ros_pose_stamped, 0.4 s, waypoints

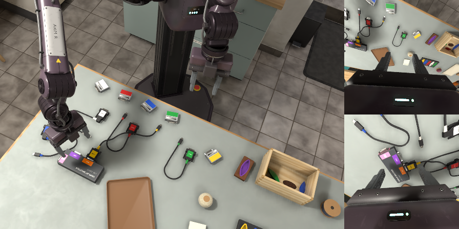R 457 -526 918, 14 9 -99, -51 86 1, 88. L 471 -122 1146, 22 -10 -97, 41 91 0, 56. Camera 926 -417 1895, -45 21 -87, 26 96 10
right_pose: {position: {x: 0.4575, y: -0.5261, z: 0.9176}, orientation: {x: -0.263, y: 0.961, z: 0.028, w: 0.078}}
right_gripper: {position: 0.0880}
left_pose: {position: {x: 0.4711, y: -0.1216, z: 1.1458}, orientation: {x: 0.210, y: 0.970, z: -0.026, w: 0.119}}
left_gripper: {position: 0.0558}

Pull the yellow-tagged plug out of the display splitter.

right_pose: {position: {x: 0.4653, y: -0.5657, z: 0.8945}, orientation: {x: -0.409, y: 0.896, z: 0.071, w: 0.157}}
left_pose: {position: {x: 0.4496, y: -0.1397, z: 1.1675}, orientation: {x: 0.330, y: 0.924, z: -0.065, w: 0.182}}
